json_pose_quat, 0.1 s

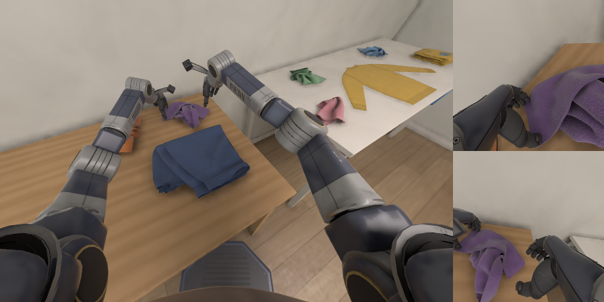R 716 94 916, 3 28 -96, 100 6 5, 59, tips 15 10 124, 21 84 125, 4 84 125, -13 84 122, -28 87 110. L 752 315 822, 7 -2 -100, -98 -20 -7, 68, tips 14 -5 125, 21 -88 125, 4 -88 125, -13 -89 122, -27 -90 109. Base. Head 0 52. Camera 111 1 1307, 62 0 -79, 0 -100 0
{"right": {"position": [0.716, 0.094, 0.916], "rotation": [0.087, -0.676, -0.723, -0.114], "gripper": 0.059, "thumb": [0.015, 0.010, 0.124], "index": [0.021, 0.084, 0.125], "middle": [0.004, 0.084, 0.125], "ring": [-0.013, 0.084, 0.122], "little": [-0.028, 0.087, 0.110]}, "left": {"position": [0.752, 0.315, 0.822], "rotation": [0.014, -0.774, 0.632, -0.036], "gripper": 0.068, "thumb": [0.014, -0.005, 0.125], "index": [0.021, -0.088, 0.125], "middle": [0.004, -0.088, 0.125], "ring": [-0.013, -0.089, 0.122], "little": [-0.027, -0.090, 0.109]}, "base": [0.000, 0.000, 0.000], "head": [-0.002, 0.902]}

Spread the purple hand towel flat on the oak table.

{"right": {"position": [0.716, 0.094, 0.917], "gripper": 0.060, "thumb": [0.015, 0.009, 0.124], "middle": [0.004, 0.085, 0.125], "ring": [-0.013, 0.085, 0.122]}, "left": {"position": [0.751, 0.316, 0.817], "rotation": [0.015, -0.774, 0.632, -0.037], "gripper": 0.069, "thumb": [0.015, -0.005, 0.125], "index": [0.021, -0.088, 0.126]}, "head": [0.000, 0.902]}
